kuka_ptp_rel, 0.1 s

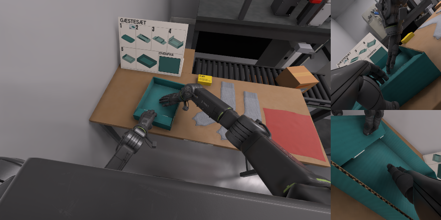R joints 47 6 -64 48 -110 49 133, 547 24 798, -1 -7 -100, 28 96 -7, 25, tips 46 87 62, 22 120 81, 4 130 84, -15 122 81, -33 101 75. L joints -20 13 -19 114 -18 -31 25, 422 118 842, 42 -7 -91, -89 16 -43, 46, tips 13 -11 104, 17 -69 105, 3 -70 106, -10 -69 102, -23 -70 91. Torso joints 819. Base. Head 8 59. Camera 119 10 1473, 51 7 -86, 14 -99 0

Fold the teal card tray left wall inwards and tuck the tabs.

R: PTP_REL {A1 0.01, A2 -0.03, A3 0.01, A4 -0.06, A5 0.03, A6 0.00, A7 -0.05}
R: GRIP(24.8)
L: GRIP(45.2)
